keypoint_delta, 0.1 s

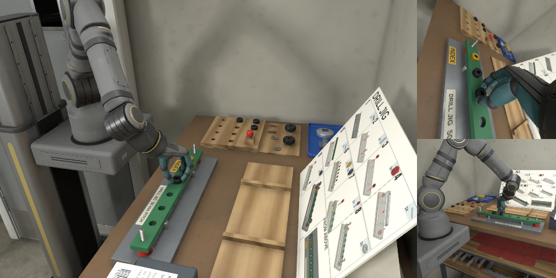R -95 469 672, 2 100 0, 84 -2 54, 17, tips 12 23 104, 20 53 105, 5 51 105. Base. Camera 534, -2 48 88, 100 4 0

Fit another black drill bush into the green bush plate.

R500502500512500507489500492t501500500i500500501m500499500 B500500500
